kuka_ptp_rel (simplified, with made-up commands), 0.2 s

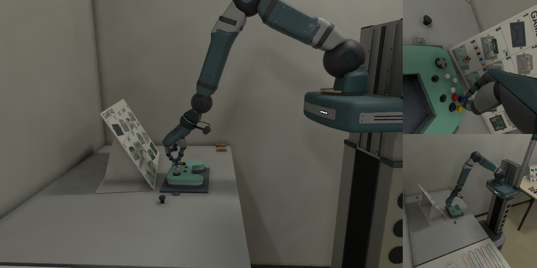R joints 15 51 109 -15 -34, 582 -151 846, -5 -34 -94, 97 20 -12, 0, tips 15 37 124, 16 58 125, 7 44 63. Torso joints 717. Base. Camera 516 865 1178, -3 -97 -23, -100 3 -1

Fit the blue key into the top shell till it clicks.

PTP_REL {A1 -0.20, A2 0.37, A3 0.03, A4 -0.40, A5 0.17}
GRIP(0.2)
